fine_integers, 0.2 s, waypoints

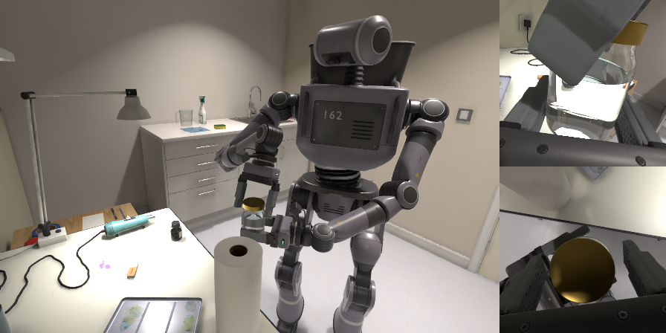R 465 -207 217, 39 -7 -92, -21 -98 -2, 89. L 463 -219 155, 11 -99 -1, -99 -11 1, 70. Camera 1073 13 566, -88 -34 -33, -37 93 3
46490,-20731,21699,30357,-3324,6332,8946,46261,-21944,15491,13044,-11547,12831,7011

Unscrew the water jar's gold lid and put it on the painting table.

46339,-20829,23067,29345,-8999,3465,8146,46256,-21941,15578,13031,-11545,12843,5975
